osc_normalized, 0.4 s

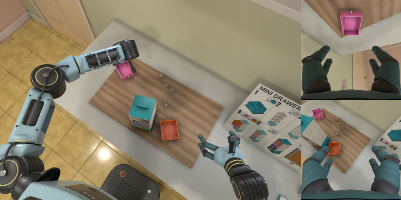R 472 -219 1148, 55 41 -73, 60 -80 1, 97, tips 18 -57 131, 19 56 131, -19 56 131, -19 -57 131. L 654 327 1047, 27 45 -85, -85 52 0, 97, tips 19 57 131, 19 -57 131, -19 -57 131, -19 57 131. Base. Camera 250 -73 1855, 31 19 -93, 51 -86 0

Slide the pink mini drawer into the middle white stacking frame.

[-0.002, 0.001, -0.248, 0.000, 0.000, 0.000, -0.74, 0.000, 0.000, 0.000, 0.000, 0.000, 0.000, 0.000, 0.000, 0.000, 0.000, 0.000, 0.000, -0.003, 0.001, -0.252, 0.000, 0.000, 0.000, -0.76, 0.000, 0.000, 0.000, 0.000, 0.000, 0.000, 0.000, 0.000, 0.000, 0.000, 0.000, 0.000, 0.000, 0.000, 0.000]
